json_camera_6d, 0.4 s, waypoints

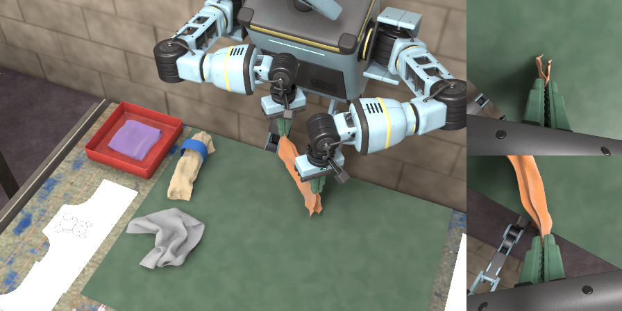R 141 -70 1610, 6 70 71, -95 26 -17, 3. L 214 83 1478, 4 65 76, -95 27 -18, 3. Base. Camera 2158, -3 -66 -75
{"right": {"position": [0.141, -0.070, 1.610], "rotation": [0.301, 0.666, -0.682, -0.951, 0.257, -0.169], "gripper": 0.003}, "left": {"position": [0.214, 0.083, 1.478], "rotation": [0.320, 0.714, -0.623, -0.946, 0.271, -0.177], "gripper": 0.003}, "base": [0.000, 0.000, 0.000]}

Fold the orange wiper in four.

{"right": {"position": [0.133, -0.057, 1.621], "rotation": [0.303, 0.666, -0.682, -0.951, 0.259, -0.170], "gripper": 0.001}, "left": {"position": [0.206, 0.096, 1.488], "rotation": [0.320, 0.710, -0.627, -0.943, 0.302, -0.139], "gripper": 0.005}, "base": [0.000, 0.000, 0.000]}
